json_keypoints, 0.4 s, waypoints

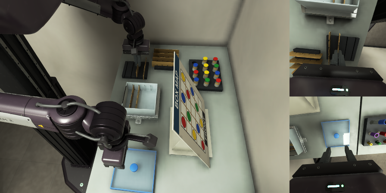R 276 -228 142, -1 0 -100, -1 -100 0, 46. L 255 242 54, 0 0 -100, -100 1 0, 0. Base. Camera 392 -420 708, -11 58 -80, 99 11 -5
{"right": {"points": [276.7, -227.9, 262.2, 276.3, -194.6, 142.3, 275.8, -260.5, 142.1]}, "left": {"points": [255.2, 243.1, 174.5, 244.8, 242.5, 54.5, 265.2, 242.4, 54.5]}, "base": [0.0, 0.0, 0.000]}

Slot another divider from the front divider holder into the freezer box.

{"right": {"points": [275.9, -228.8, 262.2, 275.6, -195.4, 142.3, 275.1, -261.3, 142.1]}, "left": {"points": [266.2, 197.2, 224.0, 255.9, 196.8, 104.0, 276.3, 196.7, 104.0]}, "base": [-0.2, 0.1, 0.000]}
